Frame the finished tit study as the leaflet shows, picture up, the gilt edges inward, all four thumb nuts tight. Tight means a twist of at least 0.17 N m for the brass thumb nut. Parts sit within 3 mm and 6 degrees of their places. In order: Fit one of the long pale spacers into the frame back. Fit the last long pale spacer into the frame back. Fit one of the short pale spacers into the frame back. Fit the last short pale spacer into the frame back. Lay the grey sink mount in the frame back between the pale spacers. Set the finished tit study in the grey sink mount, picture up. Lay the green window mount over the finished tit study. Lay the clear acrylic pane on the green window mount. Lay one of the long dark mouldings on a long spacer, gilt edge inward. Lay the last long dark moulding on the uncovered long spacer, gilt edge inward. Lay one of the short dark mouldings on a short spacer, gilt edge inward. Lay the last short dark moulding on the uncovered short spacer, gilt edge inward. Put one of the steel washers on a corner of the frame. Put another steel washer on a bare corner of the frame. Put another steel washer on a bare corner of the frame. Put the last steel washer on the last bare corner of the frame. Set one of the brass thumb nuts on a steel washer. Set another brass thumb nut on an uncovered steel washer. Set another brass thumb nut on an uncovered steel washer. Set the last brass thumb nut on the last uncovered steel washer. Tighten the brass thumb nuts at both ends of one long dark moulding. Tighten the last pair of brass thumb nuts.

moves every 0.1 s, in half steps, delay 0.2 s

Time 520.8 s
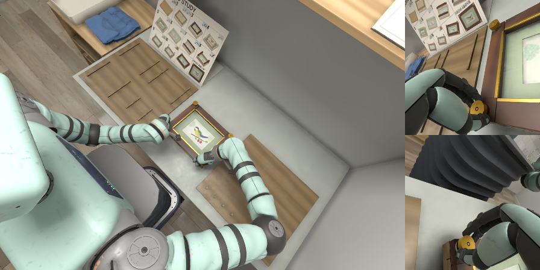C569 R518704291500600500401500510017t513524604i521553605m505555605e553631227 L477704332500600500485500401017t513476604i520447605m505447606e403685321

R499496502501594498500t500513496e505474446 L494496501497592501500t500484495
R499498502501592498500t500515496i498493498m500494498 L496496502497592501500
R497498501502588501500t500516495i499491498m500493498e499494458 L496496502497590501500
R496496499502586501500e486536445 L496496502497588501500
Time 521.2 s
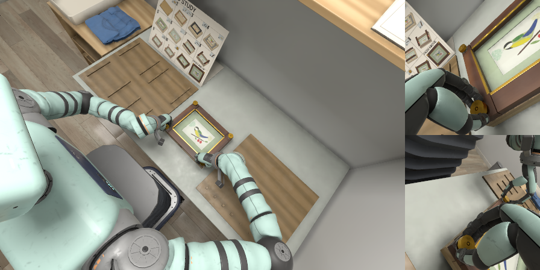C569 R518705291501600499430502572018t513524604i520554605m506554605e554626215 L476704332500600501426500433016t514476604i521447605m505446606e393667352

R496496499500588500500 L496496502498588499500
R497498501501592498500t503516495i498493497 L497496501498592499500
R499496502502596497500 L496496499497594501500
R499496502502596497500 L496496502497592501500
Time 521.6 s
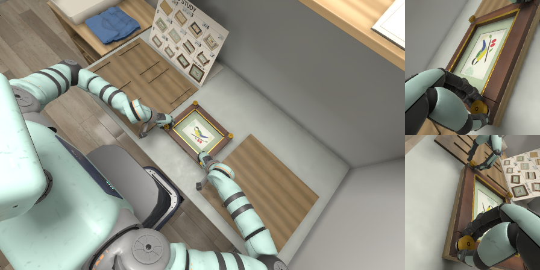C569 R518704291499600498480501598017t510524604i521553606m506555605e549638204 L476705332499600501401499485016t513476604i521448605m505446606e389649366

R500496500501594498500 L496496502498592499500
R500496500499594497500 L498496503498592499500
R500496500499596497500t504516495i499492498m499493497 L499496504500590500500
R500496500499596497500 L499496504500590500500
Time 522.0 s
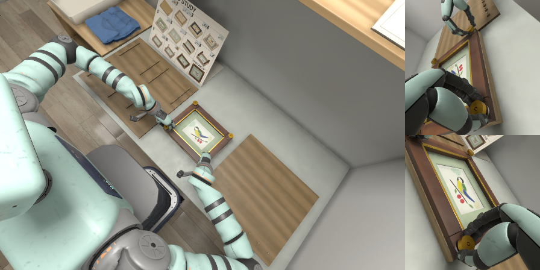C569 R518704291498600500549501587017t511524604i520554605m506554605e539657205 L476705332499600501415499552016t512475604i521448605m505446606e397631374

R499496502498594496500 L499496502498592499500
R499496502498592496500 L500494500497594501500
R497496501497584498500e328588564 L500494500497584501500
R497498498497550498500 L501496498498550499500
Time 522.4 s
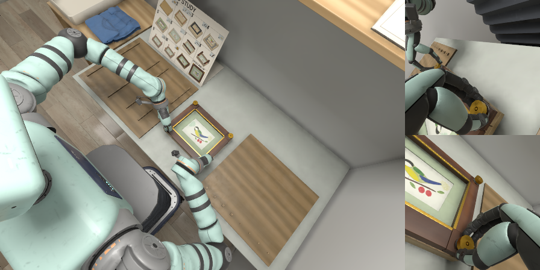C569 R518704292499600501594501533017t512524604i520553605m505553605e514680215 L476704333500600501467499594016t512475604i521448605m505446606e408633372

R495498497497518498500 L499496497500518500500
Lt501487496i498507498m500509497
R498496496 Lt501489497i498506498m500508497
hold
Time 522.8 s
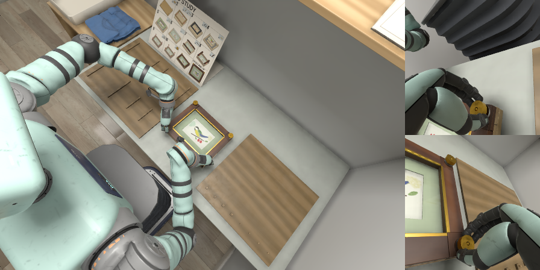C569 R518704292500600500600500502017t512524604i520554605m505554605e499686221 L476704333500600499498500600016t512476604i521448605m506446606e413633370

hold
L501494498
L502494497
hold
Lt501486496
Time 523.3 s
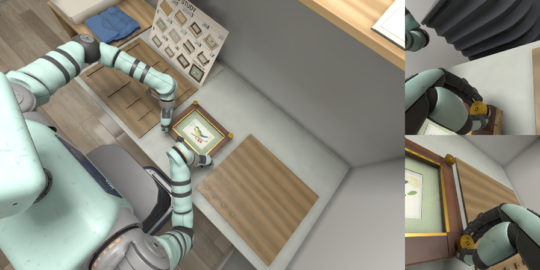C569 R518704292500600500600500502017t513525604i521554605m505554605e499686221 L476704333500600500498500600017t513477604i520448605m506446606e413633370

Lt501484496i499507498m499509497
Ri498491497m500495498 Lt501484495i499508498
R498496499500498500500t501507498i499496499m500497499 L499494497501498498500t500492498i499504499m500504498
R498498499500496500500t500499500i500501500m500499500e499502502 L501494498501496498500t500501500i499500500m501500500
R498498499500492500500m500501500e502500497 L500496500500492500500t500501500i500499500m500499500
R498498499500486500500t500498500i500501500m500501500e515496491 L500496500500486500500t500502500i500498500m500498500
R498498499500462500500t500498500i500502500m500502500 L500496500500462500500t500502500i500498500m500498500
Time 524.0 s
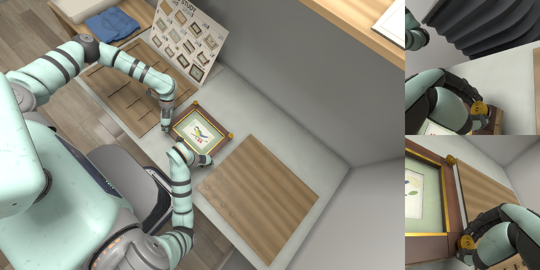C569 R518704292500600500600500505020t513523604i521556606m505555605e499687220 L476704333500600500494500600020t513478605i520446606m506445606e412633371

R500498500500430500500t500497500i500503500m500503500 L498498499500430500500t500503499i500497499m500497499
R500496500500410500500 L498498499500410500500i500496499m500497499e447478515
R499496497499404502500i500502500 L500498500502406501500t500501500
R501498496499404502500 L498498499500406500500m500498500e465478510
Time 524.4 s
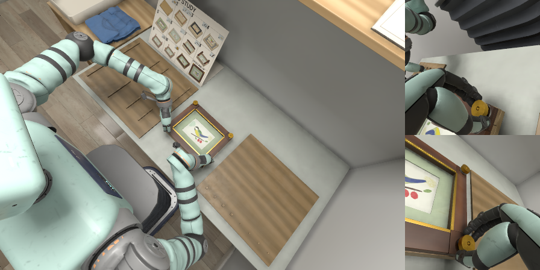C569 R518705292501600500591499541024t513521604i521558606m505558605e522675211 L476704333499600501458499591025t513480604i520443605m506442606e404631373

R501498496501408503500 L496498492499412497500e449532497
R499496497499410504500i499500500 L496496492499412497500e440574482
R498494499501406503500 L498496499501408498500m499500500e449588471
R498494499501404503500 L499498502501404498500
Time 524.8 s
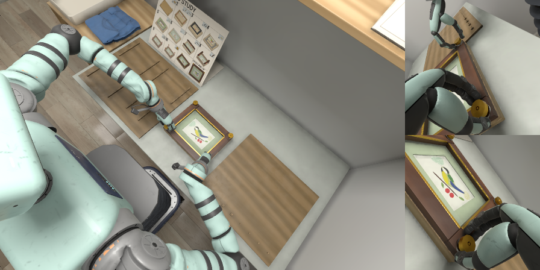C569 R518705291501600499535501594026t513520604i520560606m505559605e541653203 L476704332498600500407498536028t513481604i520441605m506440606e394635373

R499496497499404504500 L499498502502402497500
R503496499499404504500 L500496500504402498500
R504496501501404503500e530430556 L500498500503402499500
R503496502502406501500 L500498500503402499500
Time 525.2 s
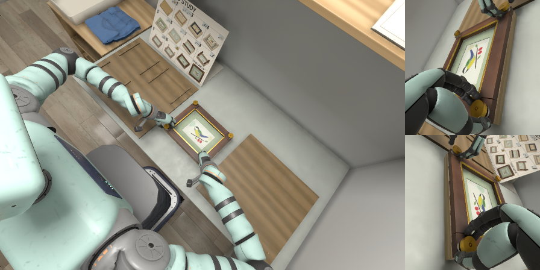C569 R517705291501600499472502596027t513520604i520560606m505559605e551633207 L476704333499600499404499474028t513481604i520441605m505440606e390654364

R501494503502404501500 L498498499504404501500m500501500
R496494502501420503500 L498498496504404501500
R494494501501458503500 L498498496502404501500
R496496499499484502500t500504500i500494500m500495500 L498498496503418502500t500495500i500503501m500505500
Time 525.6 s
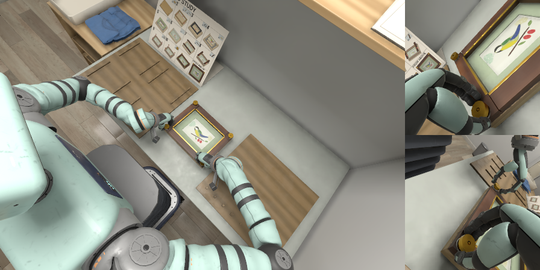C569 R519705292501600501417501555027t513520604i520560606m505559605e553630217 L477704333500600499446499416027t513481604i520441605m505441606e398675343

R498496499498488499500 L496498495503448502500i500509501m500506500
R498496499500488500500t500504500i500493500m500495500 L497498498503476502500t500495500i500504500m500506500
Rt500501500i500498500m500499500 Lt500496500i500506499m500500499
Rt500505499i500497499m500497499 Lt500498499i499504499m500503499
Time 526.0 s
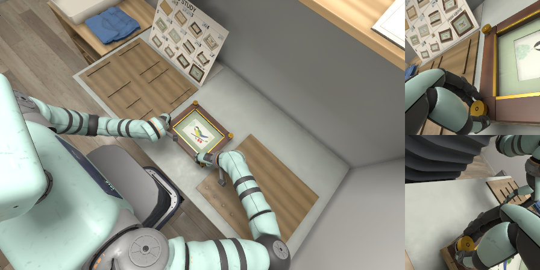C569 R518704291500600501408500540020t513522604i520554606m505555606e553631220 L477704333500600499494499400020t513477605i521445606m505444606e405685319

R497498501t501512496i499494497m500494497 Lt501491498i499506499m500505498
Rt501516495i499493497m500492497 Lt501488496i499507498m500507498
R497496501498516499500m500493497 L498498499501518498500m500506498
R499496502498552499500t501515495i499493498m500492497 L498498499501558498500t500488497
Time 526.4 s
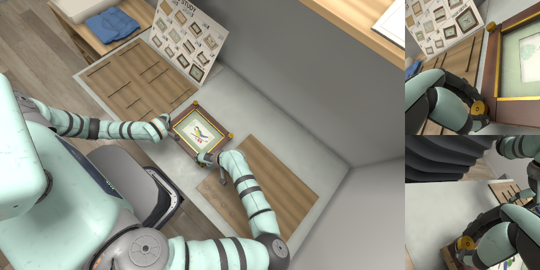C569 R518705291500600500409500541017t513524604i520553605m505554605e553631220 L477704333500600500493500400017t513476604i521447606m505445606e405685319

R502498501499580497500 L497498501500590500500e456420672
R500498500501588498500 L494498501499600502500i498507498m500507497
R498498499502588501500t500514496i499492498 L496498502497602501500t502487496m500508497
R497498498501588503500 L497498501497602501500t501485495i498509497
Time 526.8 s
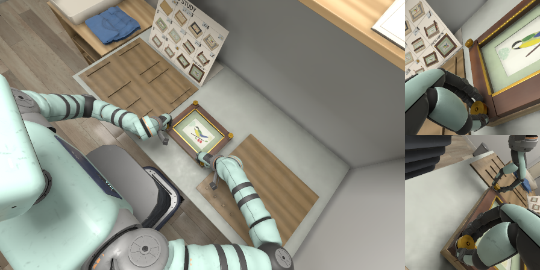C569 R518705292501600499446501584017t514524604i520553605m506554605e553628213 L476704333500600501434501425017t514476604i521447605m506446605e397671348

R497498498500590500500 L497498501497602501500t500484495e467396583
R498498499501590498500 L497498501497602501500
R500496500502592497500 L497498501497602501500
R500496500501592498500 L497498501498602499500
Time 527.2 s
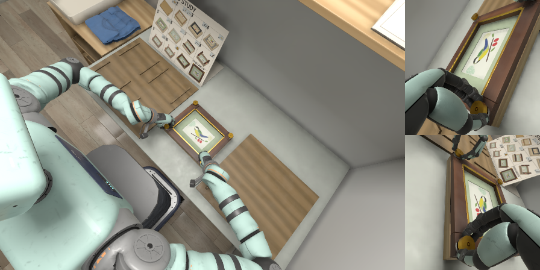C569 R518705292499600499510501600017t512524604i521552605m506554605e548640204 L476704332499600501400499492016t513476604i520448605m506446605e391649367

R500496500501588498500 L497498501498598499500
R498496499499580497500t502516495i498494498 L499496502497590501500e569394526
R498498499499574497500 L501496506498582499500
R498498499499578497500 L501498506500586500500
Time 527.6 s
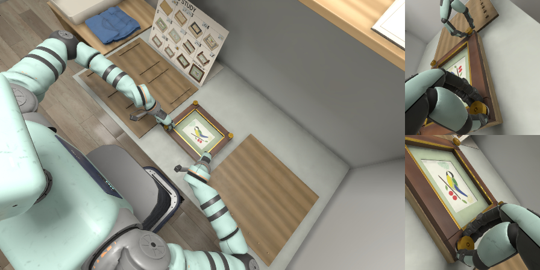C569 R518704292499600500567501574017t512524604i520552605m506554605e539658207 L476704333499600501420499559016t513475604i520448605m506445605e399628375

R498496499499586497500 L502496501500596500500
R497496501497588498500 L501496498497602501500
R497496501497584498500e328596561 L501498498497598501500
R498498496497556498500 L501496498498564499500
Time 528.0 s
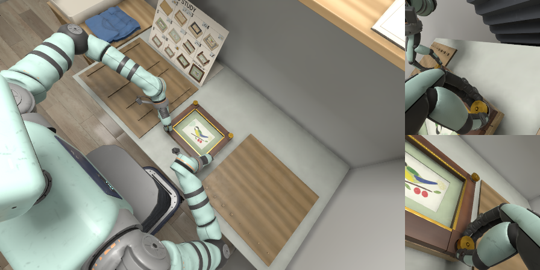C569 R519704292499600501598501520017t512524604i520552605m506554605e516679215 L476704333500600500478500597016t514475604i521447605m506445606e408629373

R496498495498522499500 L502496497500526500500
Lm499509496
Rt503515496
Rt502512497i499494498m499493497 Lt500488496i499507498m499507497
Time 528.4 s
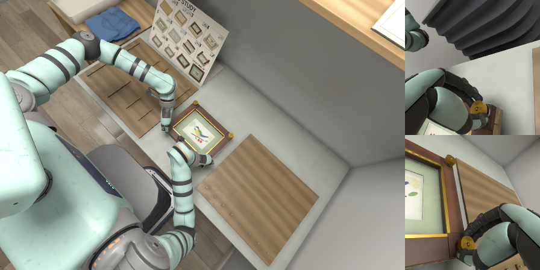C569 R519704292500600501600500502017t513524604i520553605m506555605e500686221 L476704333500600500497500600016t514475604i521447605m506445605e414631371

R497498498497498501500t500505499i500498499m500497499 L499496497500498500500t500495499i500503500m500503500
R498498496497494501500t499499500i500501500m500501500e496500499 L501498498501496498500t500501500i500499500m501499500
R498498496498488499500t499499500e506498492 L502498497501490498500t500501500m501498500
R497498498500480500500t499498500i500501500m500502500 L499498497500482500500t500501500i499498500m500498500
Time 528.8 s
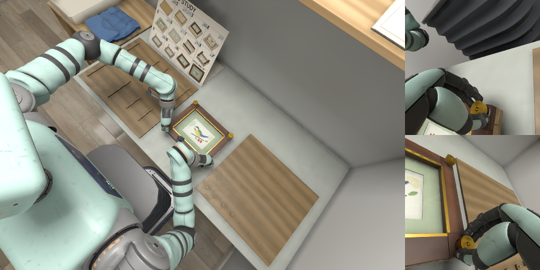C569 R518704292500600500600500504018t513524604i520554605m506555605e500686221 L476704333500600500496500600018t514476604i521446606m505445606e414631371

R498498499500452500500t499498500i500502500m500502500 L499498497500452500500t500502500i500498500m500498500
R498498499500420500500t500497500i499502500m500503500 L501498498500420500500t500503500i500496500m500497500
R499498497499408502500 L498498499500410500500
R501498496499408502500i500503500 L498498499501410498500t500501500
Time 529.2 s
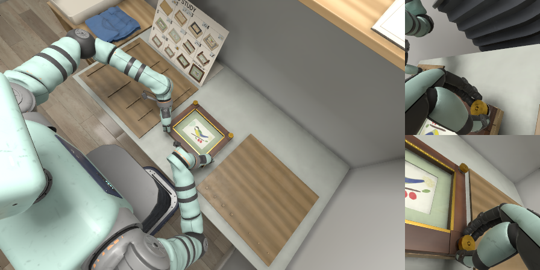C569 R518705292501600500588499547024t513521604i520557605m506559606e517678213 L476705333499600501453499588024t514479604i521443606m506442606e407629373

R501496496501412503500 L498496496499414497500i500499500
R499496497501416503500 L496494492497420498500e452536497
R498496499501416503500 L497496493498420499500t499500500i499499500e433590482
R498496499501410503500 L497498501501410498500
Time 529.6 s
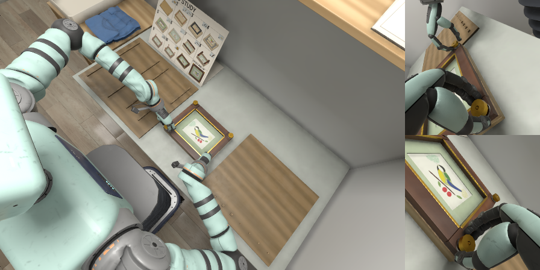C569 R518705292501600499549500587027t513520604i520559605m506560606e539658204 L476704332499600500414499550026t514480604i521441606m506441606e399628375

R498496499501402503500 L499498502501404498500t499501500
R501496498501400503500 L501498503503400499500
R503496499501402503500 L502498501504402498500
R504496501499406502500 L500498500504406498500
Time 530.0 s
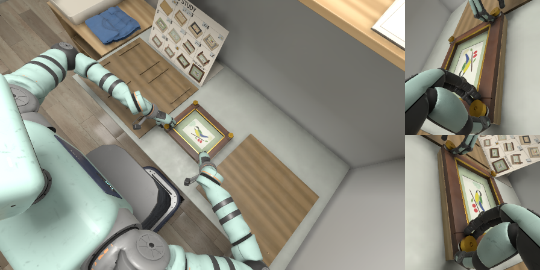C569 R518705291501600499480501598027t513520604i520559605m506560606e549638205 L476704333499600499402498483027t513480604i520441606m506441606e391648367

R505494503499410502500 L498496499503408499500
R501494503501408503500 L498496499503406499500
R496494502501402503500 L499498497504402501500
R496494499501398503500 L501498496503402502500
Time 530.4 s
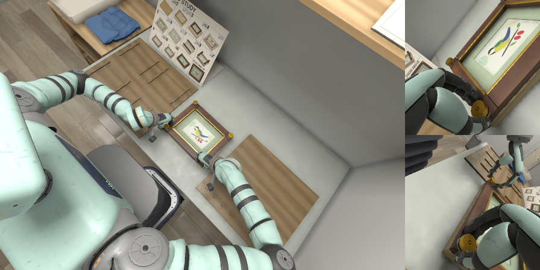C569 R519705291501600500422501562027t513520604i520559605m506560606e554628216 L477704333500600498436499423027t513481604i520440606m506441606e396668352

R497494501499404502500t500503500i500497500m500496500 L498498496503408502500t500497500i500504499m500504499e550586315
R498494503499434502500t500505500i500494500m500494500 L495498497503434502500t500495500i500506500m500506500
R496496502500466500500m500494500 L495500497503466502500
R494496501498486499500t500504500i500494500 L497500498503486502500t500496500i500505500m500505500
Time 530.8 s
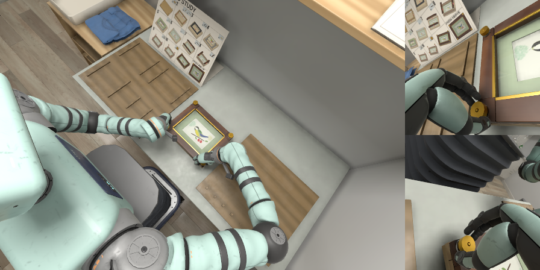C569 R519705291499600501400499500020t513523604i520556606m506556606e552631228 L477704333500600499498499400021t513478604i520444605m506444606e405685319

R497496501498496499500t500503499i500498499m500498498 L496500499502496501500t500498500i500502500m499502499
R497498501t500510497i499497498m499496497 Lt501492498i499504499m499505498
Rt501516495i499494498m499493497 L497498498t501486496i499506498m499507497
Rt501516495 Lt501484495i499508497m500508497
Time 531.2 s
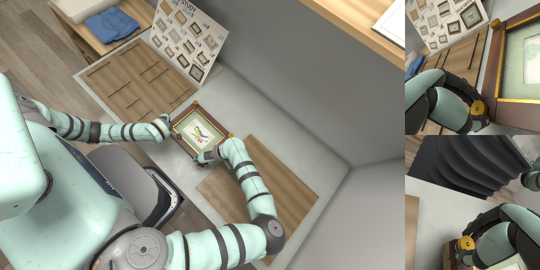C569 R519705292500600500400500496018t513523604i520553605m506555605e552632230 L477704333500600500501500400019t513477605i520446606m505445606e407686315

Rm500492497 Lt501484495i499509497m500509496
R497496501500520500500i499494498m500492497 L497496501501520498500m500510496
R497494501500558500500t500515495 L497496501501558498500t500490497i499506498m500507497
R497494501501584498500 L497496501500584500500t500488496i499507498m500508497
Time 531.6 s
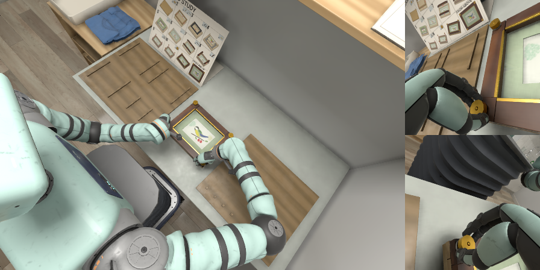C569 R519705292500600500400500502017t514524604i520553605m506554605e552632229 L477704333500600500495500400017t513475604i520447605m506446605e405685318

R499496502501592498500 L497496501497592501500t501486496
R499496502500590500500 L497496501497590501500t501484495i499508498m499509497
R500496500500590500500 L497496501497590501500e464402613
R498496499502588501500e496500459 L497496501497590501500
